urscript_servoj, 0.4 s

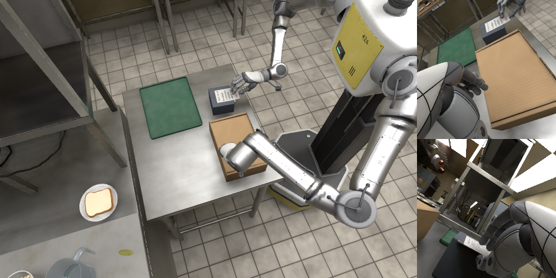R joints 15 52 -79 106 -73 -67 127, 485 -182 83, 75 15 -65, 66 0 76, 15, tips 16 36 134, 25 69 135, 7 68 135, -11 66 132. L joints 43 56 -45 109 83 -72 -21, 585 230 184, -11 14 -98, -27 95 17, 98, tips 9 6 134, 25 -108 136, 6 -108 135, -11 -109 132. Torso joints 882. Base. Camera 717 644 1190, -4 -47 -88, -98 17 -5
servoj([0.2571, 0.9000, -1.3732, 1.8519, -1.2759, -1.1745, 2.2229]) # right
rq_move(217) # right
set_thumb([0.016, 0.036, 0.134]) # right
set_index([0.025, 0.069, 0.135]) # right
set_middle([0.007, 0.068, 0.135]) # right
set_ring([-0.011, 0.066, 0.132]) # right
servoj([0.7576, 0.9842, -0.7771, 1.9048, 1.4558, -1.2617, -0.3672]) # left
rq_move(13) # left
set_thumb([0.009, 0.006, 0.134]) # left
set_index([0.025, -0.108, 0.136]) # left
set_middle([0.006, -0.108, 0.135]) # left
set_ring([-0.011, -0.109, 0.132]) # left
set_torso([0.882])
set_base([0.000, 0.000, 0.0000])

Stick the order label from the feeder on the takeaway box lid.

servoj([0.2531, 0.9068, -1.3705, 1.8703, -1.2733, -1.1771, 2.2115]) # right
rq_move(230) # right
set_thumb([0.016, 0.038, 0.134]) # right
set_index([0.025, 0.065, 0.136]) # right
set_middle([0.007, 0.064, 0.135]) # right
set_ring([-0.011, 0.064, 0.132]) # right
set_thumb([0.009, 0.007, 0.134]) # left
set_base([0.000, 0.000, 0.0003])
